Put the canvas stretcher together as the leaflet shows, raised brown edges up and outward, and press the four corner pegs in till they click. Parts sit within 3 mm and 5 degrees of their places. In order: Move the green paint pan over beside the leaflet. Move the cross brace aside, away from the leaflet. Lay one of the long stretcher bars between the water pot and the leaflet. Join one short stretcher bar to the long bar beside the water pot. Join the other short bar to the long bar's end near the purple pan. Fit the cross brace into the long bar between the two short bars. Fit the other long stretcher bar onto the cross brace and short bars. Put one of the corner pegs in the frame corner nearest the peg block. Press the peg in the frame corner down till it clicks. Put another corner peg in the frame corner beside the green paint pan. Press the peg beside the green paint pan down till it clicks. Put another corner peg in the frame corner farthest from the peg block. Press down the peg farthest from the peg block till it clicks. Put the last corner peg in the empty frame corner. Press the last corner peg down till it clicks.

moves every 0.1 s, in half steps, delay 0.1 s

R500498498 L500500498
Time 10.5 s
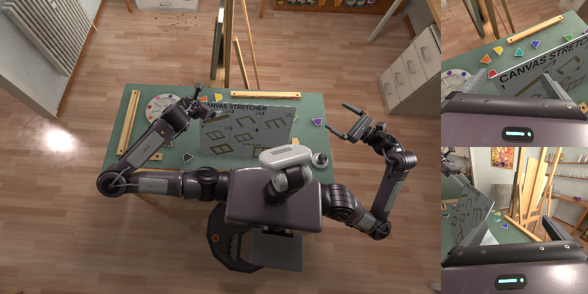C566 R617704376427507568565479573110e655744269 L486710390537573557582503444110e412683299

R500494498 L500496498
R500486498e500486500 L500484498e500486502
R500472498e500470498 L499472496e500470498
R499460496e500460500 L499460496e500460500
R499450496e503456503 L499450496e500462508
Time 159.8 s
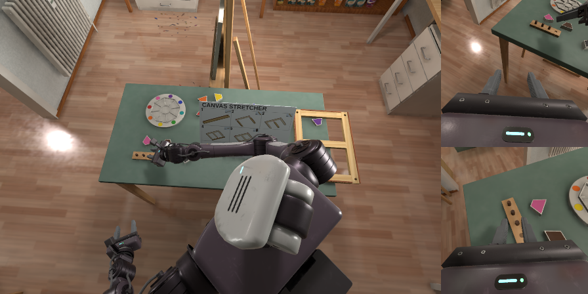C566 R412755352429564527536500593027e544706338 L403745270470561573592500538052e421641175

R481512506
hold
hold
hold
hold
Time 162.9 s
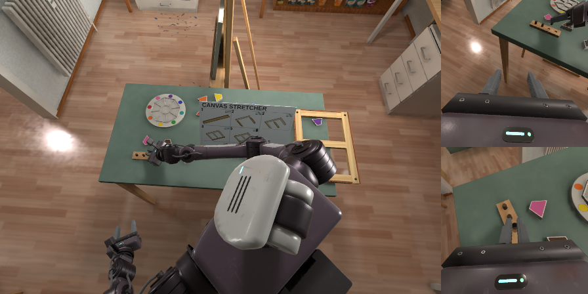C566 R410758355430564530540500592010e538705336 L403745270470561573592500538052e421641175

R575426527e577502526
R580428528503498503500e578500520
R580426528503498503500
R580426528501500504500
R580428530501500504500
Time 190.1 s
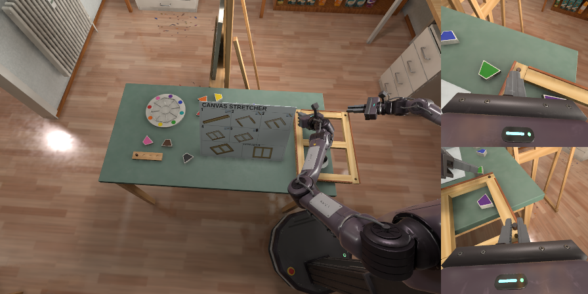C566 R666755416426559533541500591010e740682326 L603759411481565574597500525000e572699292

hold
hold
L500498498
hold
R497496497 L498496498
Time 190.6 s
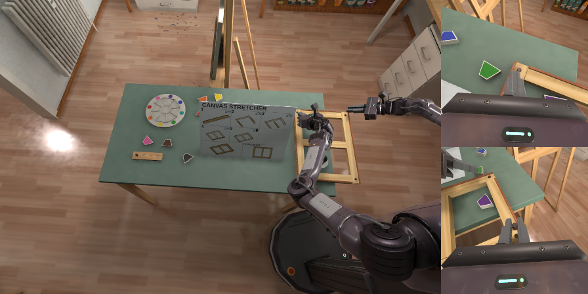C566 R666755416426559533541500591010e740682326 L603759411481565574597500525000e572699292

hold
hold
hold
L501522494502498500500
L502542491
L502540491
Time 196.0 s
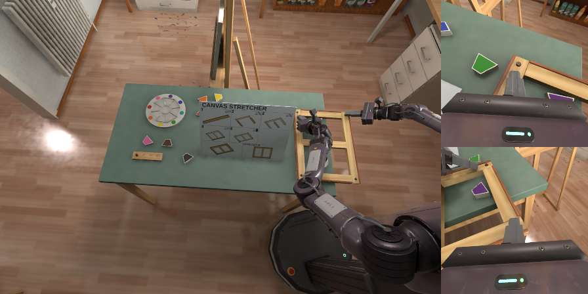C566 R668765415426559533541500591000e735685328 L604766411481561577597498525000e577700293

R495474497 L492512491
R486454493500500500526 L496484493490500500540e495502495
R460458466 L513454483494500499540e483504487
R435468436500498498500 L528428461500502500540
R423480418500496498500 L522440424500504500540
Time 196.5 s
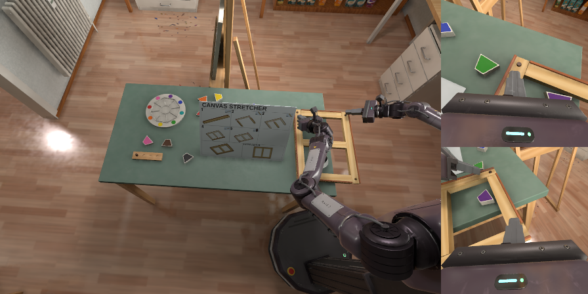C566 R663759412426559533541500591000e741684325 L605762410481564574597499525003e574701291

R417484420500496498500 L510458402500506500534
R413492420500496498500 L488472396500508500500
R414494424500496498500 L472478398500510500500
R416494424 L460480398502510502500e424486422
R418496422500496498500e478528491 L456482399502510502500e425476420
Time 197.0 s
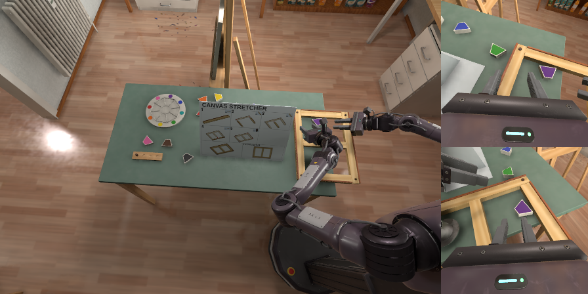C566 R641755391427561530538500593026e743687320 L605750385486564576598500519052e554701276

R418496422 L452484400500510500500
R418498422500496498500 L448484401500510500500
R418500424 L444484404502512500500
R419502425500496498500 L443486406502512500500
R418502422 L441488406502510502500
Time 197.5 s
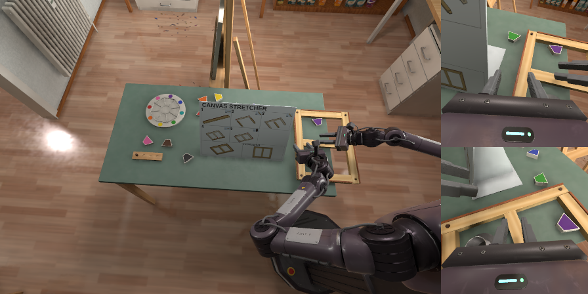C566 R618754370427562528535500594026e736695318 L592746358494563577600500509052e534689253

R418502424500498498500 L441488408502510502500
R420504423498496498500 L440488411500510500500
R422506425 L434490414500510500500
R425506428500498498500 L429494419502510500500
R430506431500496498500e437526485 L424498424502510500500
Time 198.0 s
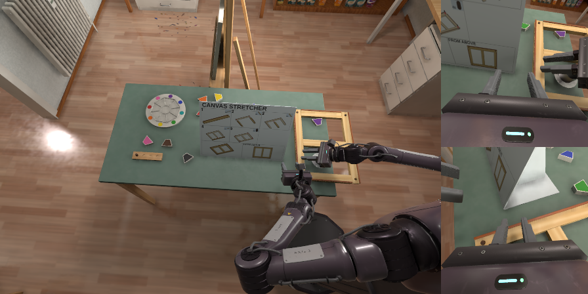C566 R595756350427564524532500595026e721703316 L574742333501562578600500499052e521662234

R443506445 L418502440500510502500
R461504459 L415508459500508502500
R481502478 L429512485
L449514503500502500500
R504500499500500500500 L475508507
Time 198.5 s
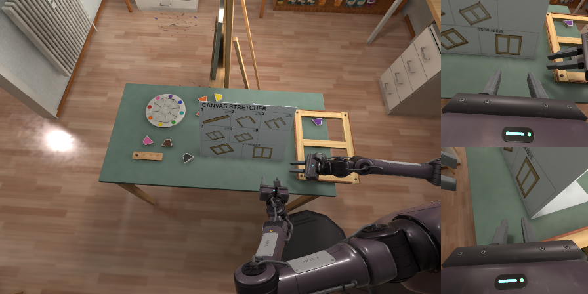C566 R581757336427565523530500595026e709707313 L552744319507561579600500491052e520640229

hold
R502498500
hold
hold
hold
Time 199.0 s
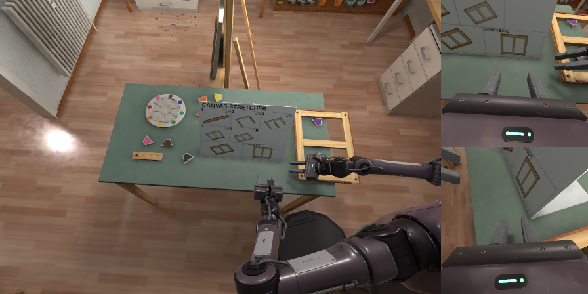C566 R581757337427565523530500595026e709707313 L549745320508561578600500491052e520640229

hold
R504498501 L504500501
hold
L504498499
hold
L502498498
B499503500
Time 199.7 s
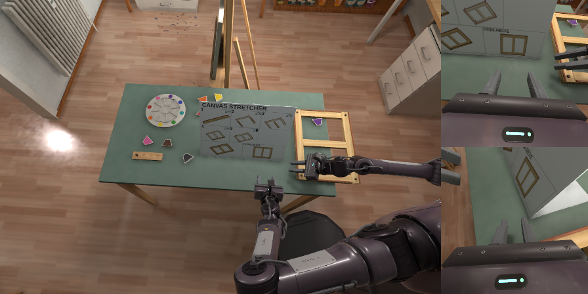C566 R581757337427565523530500595026e710707313 L549745321508562578600500491052e520641229

B495513501
B490526501
B485538502
B483544503
B483544503
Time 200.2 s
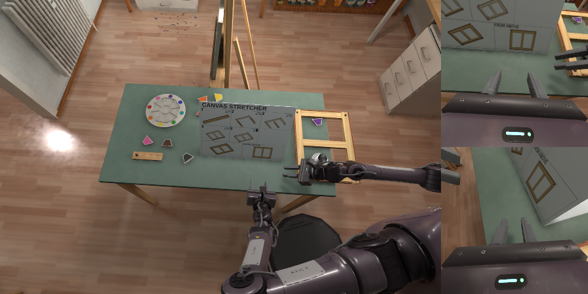C566 R570757329427565522530500595026e701707307 L538745312507562578600500491052e511640222

B485538502
R508500507500500500500 B489527501
B494513501
B500504500
B504504500
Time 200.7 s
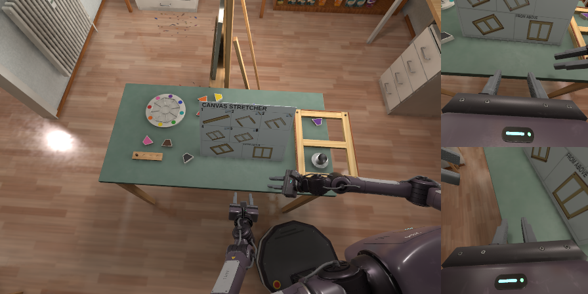C566 R555758318428565522529500596026e685707296 L523745301507561579600500492052e496641209

B507510500
B510517501
R490500492 B514523502
B517528502
B520533502
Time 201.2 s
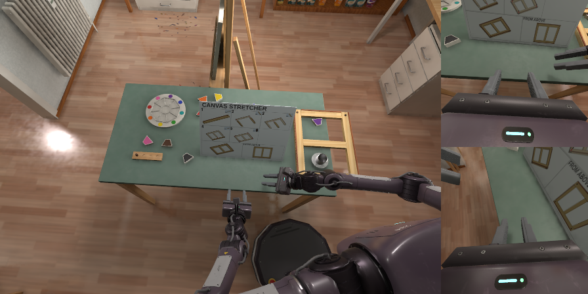C566 R546757321427565522529500596026e676707299 L514745304506561579600500492052e488641212

B522537502
B525540502
B528544502
B530548503
B531551503
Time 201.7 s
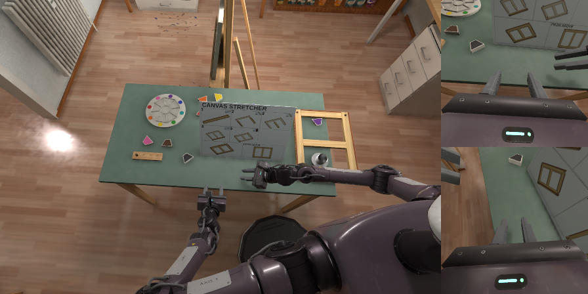C566 R521757328427565521528500596026e652707307 L489745311506562579600500493052e465641218

B533554503
B534556503
B535557503
B536558503
B537559504
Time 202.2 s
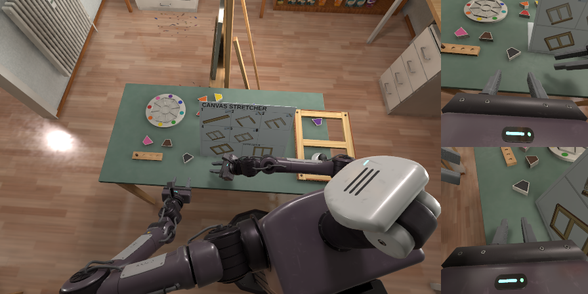C566 R485758337427565520527500596026e617707317 L453745319505562579600500494052e431641226

B536559504
B536559503
B536558503
B535556503
B533554503
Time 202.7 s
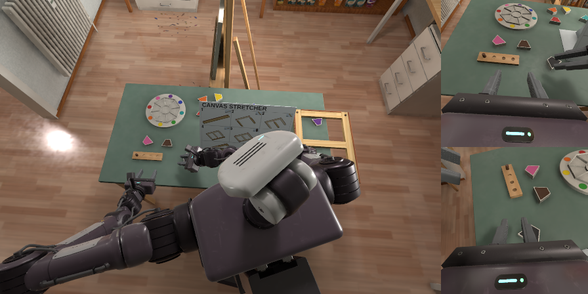C566 R446758345427565519525500597026e579707327 L415745328504562579600500495052e394641234

B531552503
B530549503
B528545502
B526541502
B523538502
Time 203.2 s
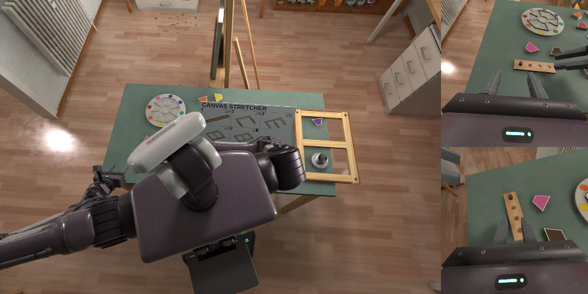C566 R414758352426565519525500597026e547707336 L383745334503562579600500496052e362641240

B520533502
B517528502
B515523502
B511518501
B508513500
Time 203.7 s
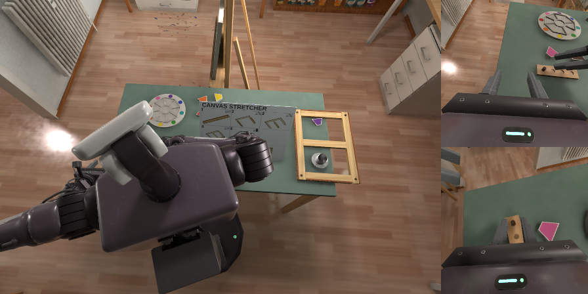C566 R395758356426565518524500597026e527707341 L364745338502561579600500497052e343641244

B504507500
hold
hold
hold
hold
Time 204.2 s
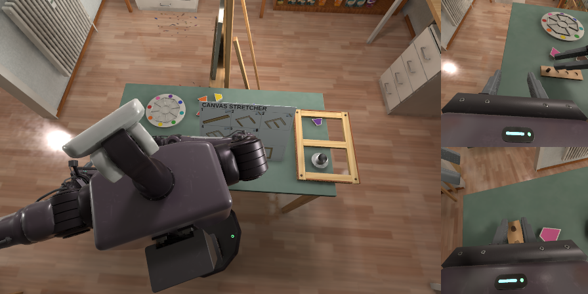C566 R393757357426565518524500597026e523707342 L362745338502561579600500497052e339641245

hold
hold
hold
hold
hold
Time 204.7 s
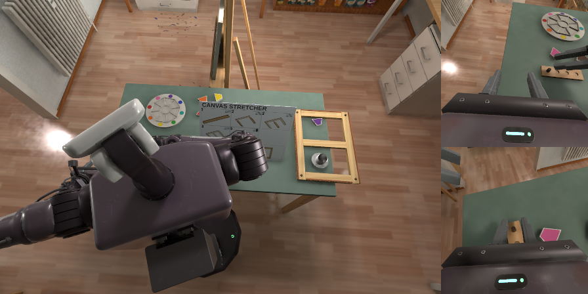C566 R392758357426565518524500597026e522707342 L361745339502562579600500497052e339641245

hold
R497518495
R492538490500498500500
R494540491
R499532496
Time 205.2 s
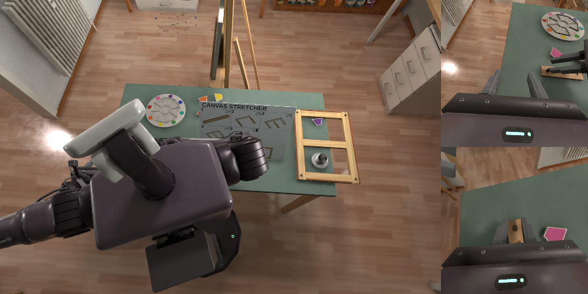C566 R391763356426565517523500597026e520708342 L361745339502562579600500497052e339641245

R502518500
hold
hold
R503498497500500502474
hold
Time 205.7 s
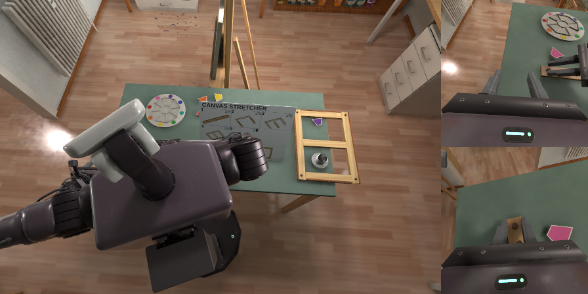C566 R391766356426565518523500597026e519708341 L361745339502562579600500497052e339641245

hold
hold
hold
R502498500
hold
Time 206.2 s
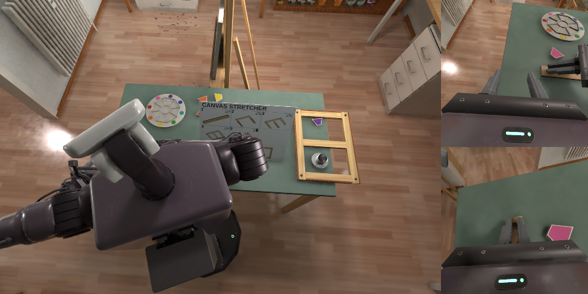C566 R391766356426565518523500597010e520708341 L361745339502562579600500497052e339641245

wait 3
R502488498 L522500509500502500460
R502474500 L548504522500504500460
R506458501 L568508532498504500460
R516448499 L580514538498506500500
R553456497500502500500 L589518542498506500500
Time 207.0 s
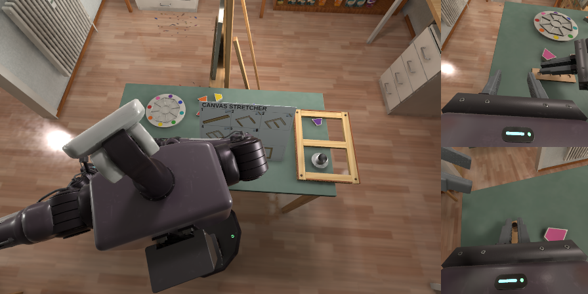C566 R392760356426565518523500597010e521707342 L372747344505562578600500495045e338647246

R589470495500504500500e583490494 L591520544498506500462
R609482495500504500500e599484487 L591522544498508500500
R613488494500506500500 L588524540498508502500
R611492494500506500500 L584528539498506500500
R609494493500504500500 L577530537498506500500
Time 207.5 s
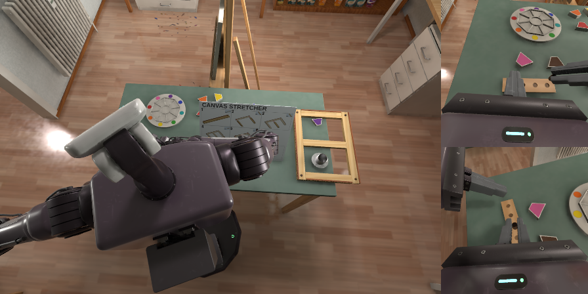C566 R417753355427565521527500596010e543703340 L397753357509563577599500488000e342670254

R609498493500504500500 L562524530
R611500494500506500500 L545516519500504500500
R613502494500506500500 L524508509
R611506494500506500500
R605508494
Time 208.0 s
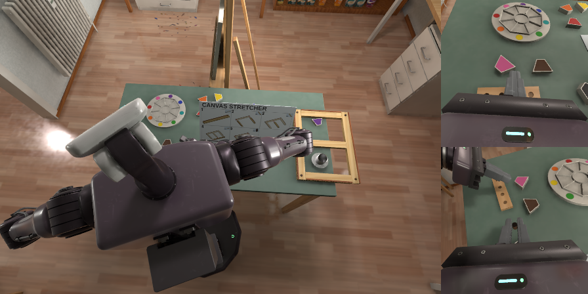C566 R448753353428565524532500595010e569687335 L409759363512564576599500485000e348685260

R599510493500504500500
R581510495500504500500
R558508496
R530504498500502500500
hold
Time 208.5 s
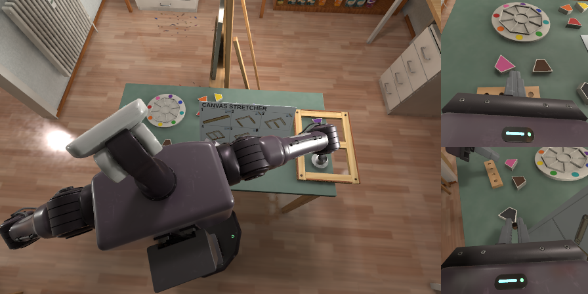C566 R470755352429565526534500594010e582669330 L409759363512564576599500485000e348685260

hold
hold
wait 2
L499498496
R499500496
hold
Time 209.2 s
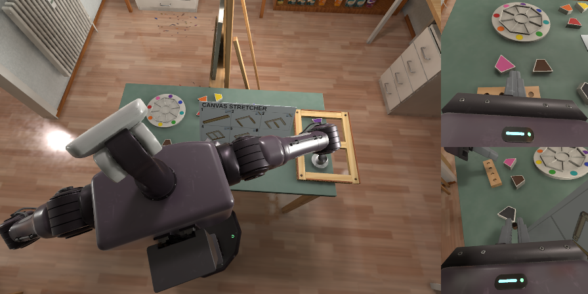C566 R470755352429565527535500594010e583668330 L409758363512564576599500485000e348684260

hold
L500500498
hold
B499499500
L500498498 B497495500
B493489499
B489482499
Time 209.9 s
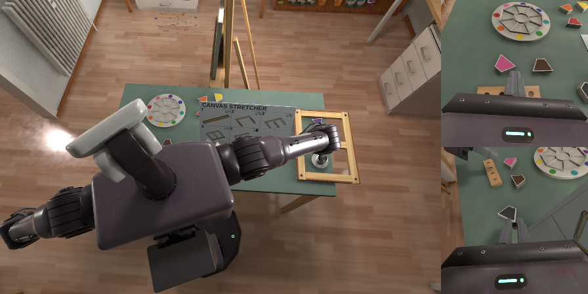C566 R470756352429565527535500594010e584668330 L409759362512564576599500485000e349684260

B486477499
B483472498
B479467498
B476462498
B474458498
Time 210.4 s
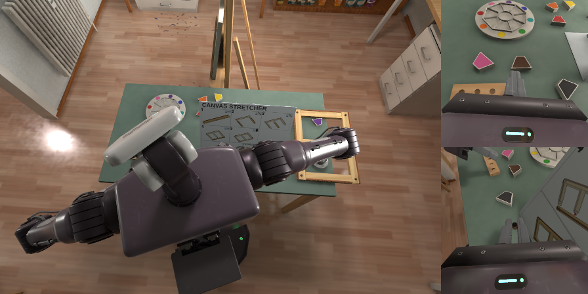C566 R486756348429565527536500593010e600668325 L425759359512564576599500484000e364684257

B472454497
B469450497
B467447497
B466444497
B465442497
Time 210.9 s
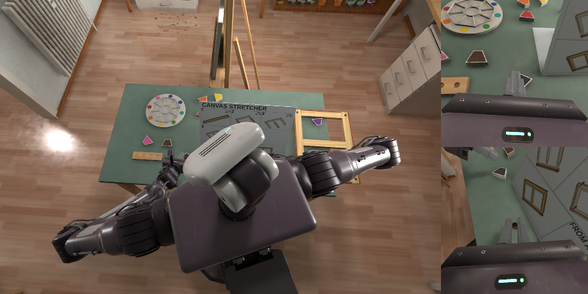C566 R517756341429565528537500593010e630668317 L456759352513564576599500483000e394684251

B463441497
B462440496
B463440496
B463440497
B463440497
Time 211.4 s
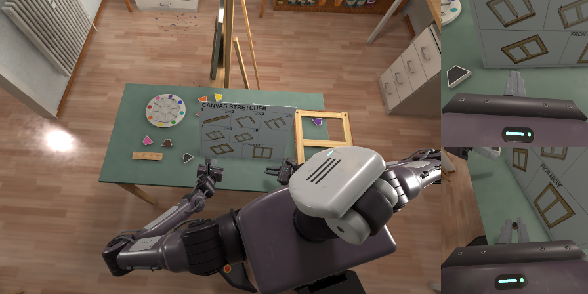C566 R556755331429565529538500593010e668668305 L495758343514564576598500482000e432684243

B464441496
B465444496
B466446497
B468449498
B471452498
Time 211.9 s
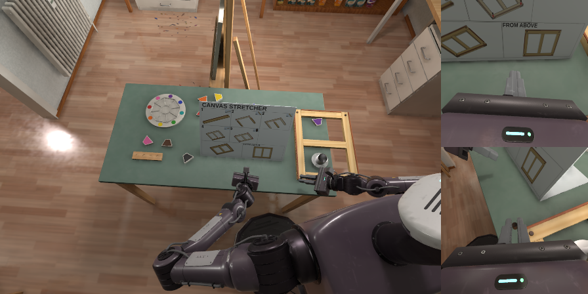C566 R594756321430565530539500592010e705668294 L533758334515564575598500480000e468684234

B473456497
B475460497
B478465498
B482470499
B485475499
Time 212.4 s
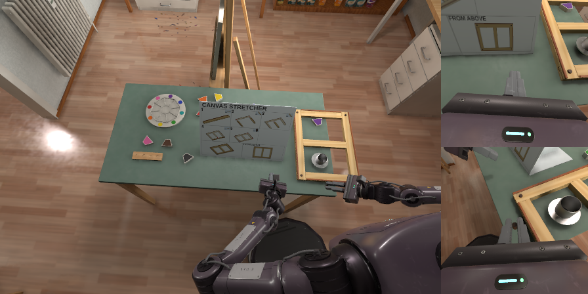C566 R621756313430565530540500592010e732668285 L561758327515564575598500480000e495684228

B488481499
B491486499
B495492499
B499495500
B504489499
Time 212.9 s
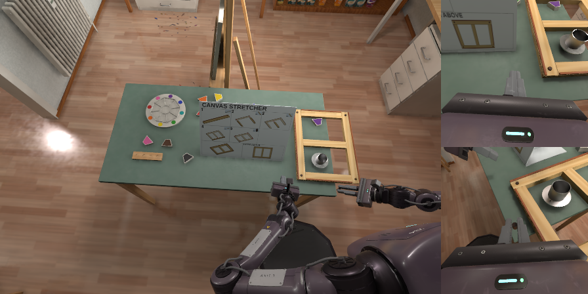C566 R633756310430565530540500592010e744669282 L572758324516564575598500479000e506684225

B510475498
B515462498
B518454498
B518453497
B516459497
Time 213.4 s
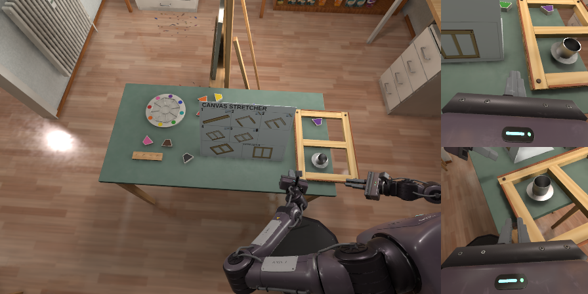C566 R645756320431565531541500591010e757668290 L585759334516564575598500479000e519685236

B511471498
B505487499
hold
hold
hold
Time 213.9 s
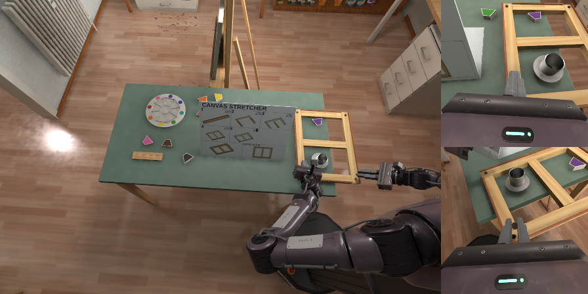C566 R658756328430565531541500591010e769669298 L598758342517564575598500478000e530684244

hold
hold
hold
hold
hold
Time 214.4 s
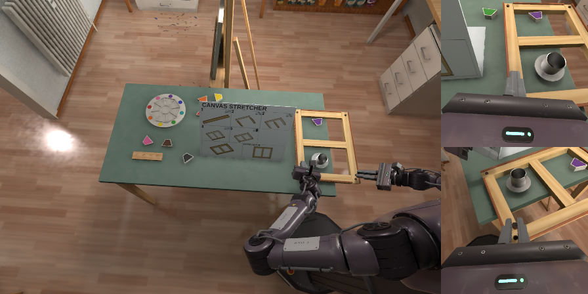C566 R658756328431565531541500591010e768668298 L597759342517564575598500478000e530684244

hold
L506520490
L512540487500498500500
L510540490
L503530493
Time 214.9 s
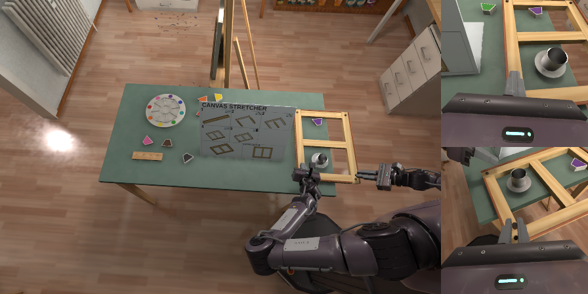C566 R657756328431565531541500591010e769668298 L598763341516564575598500478000e532687244

L499516496
L497508495498500500500
hold
hold
R511512494
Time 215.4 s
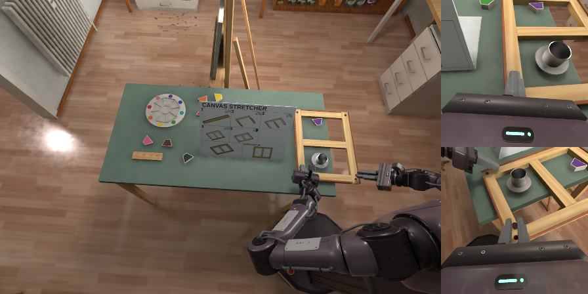C566 R658756328431565531541500591010e769668298 L599766340517563575598500479000e533689244

R520524488500498500500
R518530488 L499508496
R511528494
R503522497
R500518498
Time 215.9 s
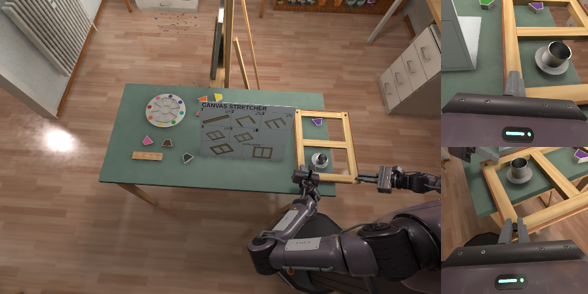C566 R661762326430565531540500591010e768670297 L599766340517563576598500479000e533689244

R499514496
R499508496
R500508498
R500510498
R500508498
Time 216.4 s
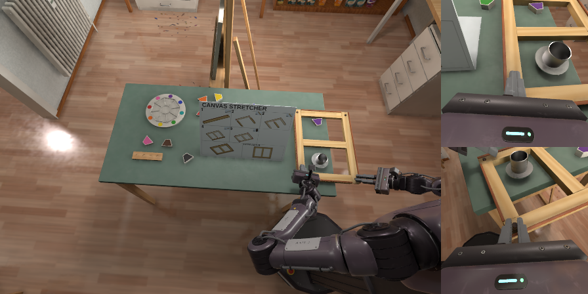C566 R661765326430565531541500591010e767672297 L599766341517563576598500479000e533689244

hold
hold
R500500498500500500510
R500500498500500500506
hold
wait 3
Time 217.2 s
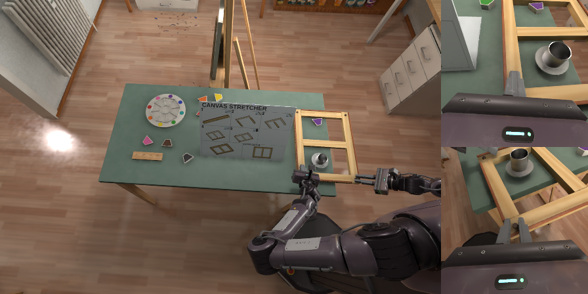C566 R661766325430565531541500591016e767673297 L599766341517563576598500479000e533689244

R500498500
R500488498
R497478497
R497484495
hold
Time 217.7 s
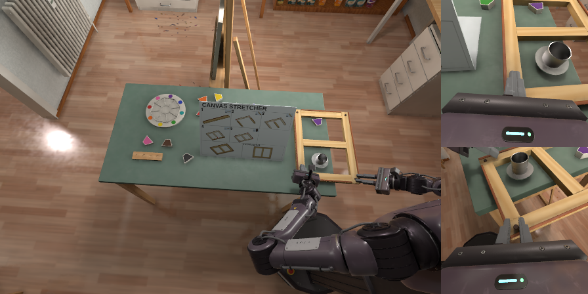C566 R661764325430565531541500591016e768671297 L599766341517563576598500479000e533689244

hold
R500498500500500500484
hold
hold
R500500498
hold
